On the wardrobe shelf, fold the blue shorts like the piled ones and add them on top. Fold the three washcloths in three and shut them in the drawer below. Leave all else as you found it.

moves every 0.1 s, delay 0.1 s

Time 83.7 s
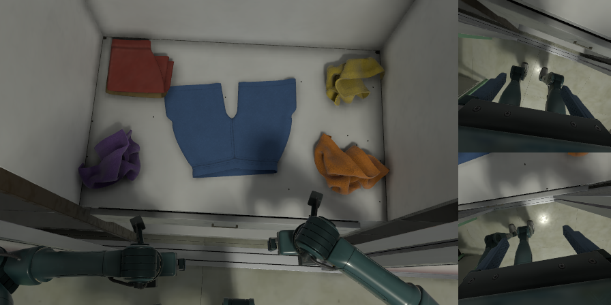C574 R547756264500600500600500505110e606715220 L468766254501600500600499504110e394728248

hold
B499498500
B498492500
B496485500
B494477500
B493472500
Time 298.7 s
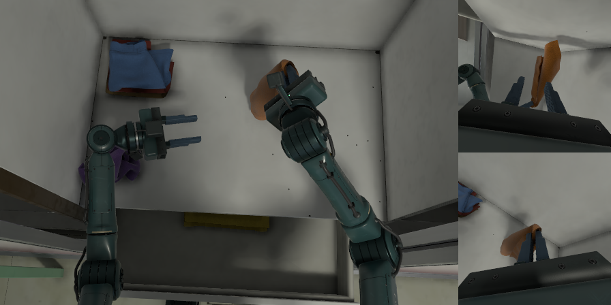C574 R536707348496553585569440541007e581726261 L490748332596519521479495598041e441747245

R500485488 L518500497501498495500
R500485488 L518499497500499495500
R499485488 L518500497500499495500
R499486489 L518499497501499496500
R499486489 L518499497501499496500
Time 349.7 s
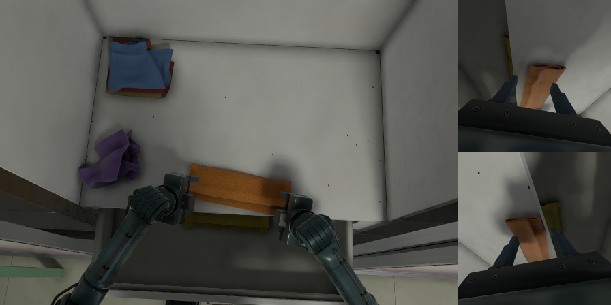C574 R539776289479590537484534407066e592754211 L486776298533590528516466593066e427753226

Le530511487
L501500500e531510488
Le531508489
hold
hold
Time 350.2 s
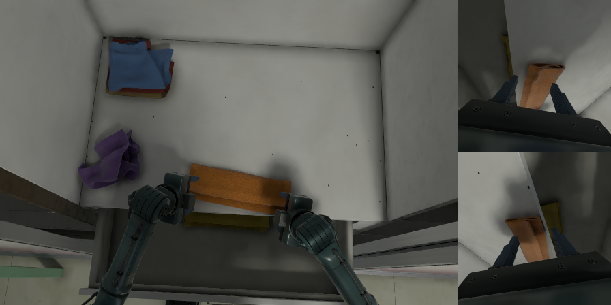C574 R539776289479590537484534407066e592754211 L486776299533590528516466593066e441758220

hold
L500500500
hold
hold
Re490504495
Re478509490
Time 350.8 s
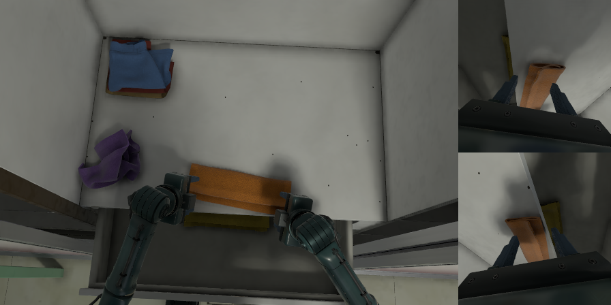C574 R540776289479590537484534407066e592754211 L486776299533590528516466593066e442758220

R499501500e470511487
Re468510487
R500500499e467508488
Re476505492
hold
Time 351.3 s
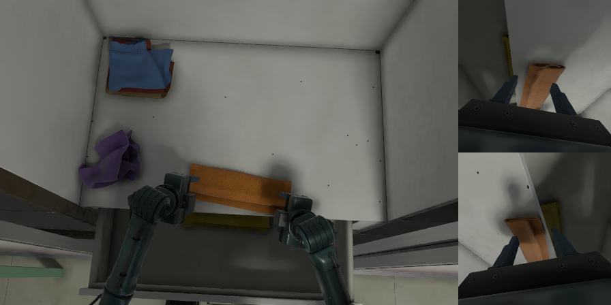C574 R539776289479590537483534408066e578759205 L486776299533590528516466593066e442758220

R500500501500500500500
hold
R500500500
hold
R501499501500496498500 L500499501501504501500
R501498503501491496497 L500497503503509503497
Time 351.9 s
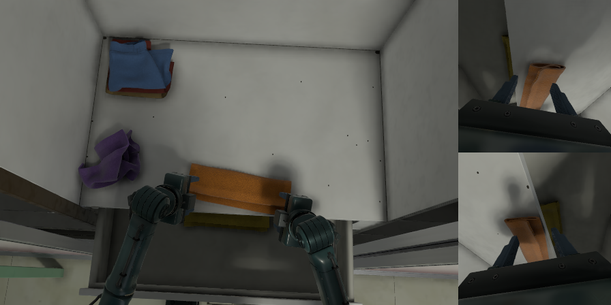C574 R540776289479590537484534408066e575759205 L486776299533590528516466593066e442758220

R501497504502488494500 L500497504504513505500
R501497504502487494500 L500497503504513505500
R501497504502486494500 L501497503504513505500
R502497504502486494500 L500498504504513505500
R502497504502487494500 L500498504504514505500
